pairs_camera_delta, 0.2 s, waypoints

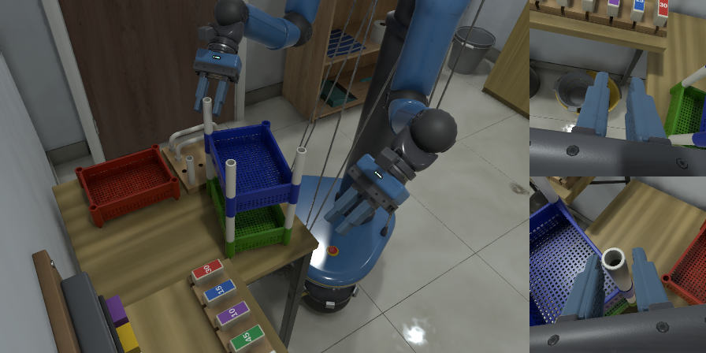R -125 -150 900, -22 97 -9, -97 -21 11, 31. L 129 81 725, -69 71 15, -53 -63 56, 21. Base. Camera 1582, 6 -69 -72

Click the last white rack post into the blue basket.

R: position x=+0 y=+0 z=+0 rotation rx=+0.2 ry=+0.4 rz=+0.0 | L: position x=+0 y=+0 z=+0 rotation rx=-0.2 ry=+0.3 rz=+0.4 | base forward=-1 left=+0 turn_left=+0.0
